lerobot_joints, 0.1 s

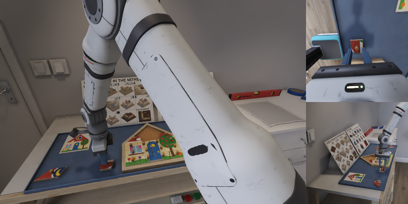R joints -35 40 109 -1 31 -57, 477 294 60, 0 -1 -100, 100 5 0, 30. Torso joints 530. Camera 22 165 548, 87 -15 -47, -17 -98 -1
{"j1.pos": -35.4, "j2.pos": 40.3, "j3.pos": 108.6, "j4.pos": -0.7, "j5.pos": 31.2, "j6.pos": -57.0, "grip.pos": 28, "t1.pos": 530.3}

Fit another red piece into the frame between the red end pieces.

{"j1.pos": -35.4, "j2.pos": 41.9, "j3.pos": 108.4, "j4.pos": -0.7, "j5.pos": 29.8, "j6.pos": -57.0, "grip.pos": 28, "t1.pos": 530.3}
